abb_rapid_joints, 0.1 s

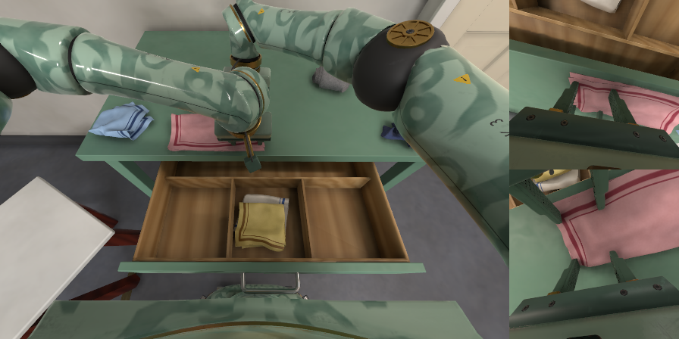R joints 108 -9 -108 39 -101 105 -163, 610 20 796, -17 0 -98, 7 100 -1, 56. L joints 111 17 -105 111 93 -92 127, 521 21 798, 38 -2 -93, 0 100 -2, 56. Torso joints 173. Base. Head 0 60. Camera 212 0 1186, 50 0 -87, 0 -100 0
T_ROB_R: MoveAbsJ [108.1,-8.8,-107.9,39.1,-100.6,104.6,-163.4], vmax, fine, tool0;
T_ROB_R: g_MoveTo 56.2;
T_ROB_L: MoveAbsJ [110.9,16.7,-105.0,110.7,93.2,-92.2,126.5], vmax, fine, tool0;
T_ROB_L: g_MoveTo 56.2;
Set_torso [172.6];
Set_base [0.0,0.0,0.0];
Set_head [0.1,60.0];

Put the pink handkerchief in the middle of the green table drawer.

T_ROB_R: MoveAbsJ [107.6,-9.2,-108.1,38.0,-100.6,104.5,-164.0], vmax, fine, tool0;
T_ROB_L: MoveAbsJ [110.5,16.7,-105.2,110.7,92.8,-92.0,126.4], vmax, fine, tool0;
